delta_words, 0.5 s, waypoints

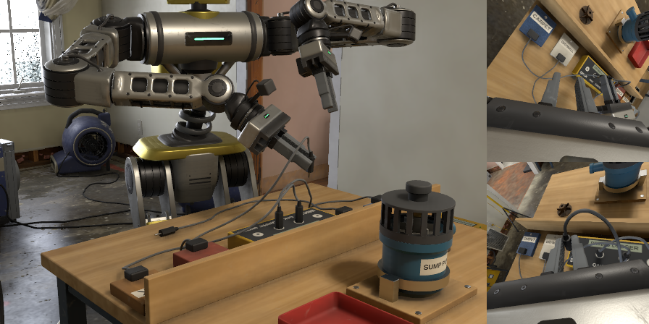R 115 271 1122, 79 56 -27, -42 17 -89, 14. L 176 191 1277, 19 88 -44, -41 -33 -85, 26. Base. Camera 418, 0 24 97, 100 0 0

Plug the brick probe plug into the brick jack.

R right 15 down 53 near 6 tipnear 10 ccw 9 tipright 2 close 13 L right 0 B500500500
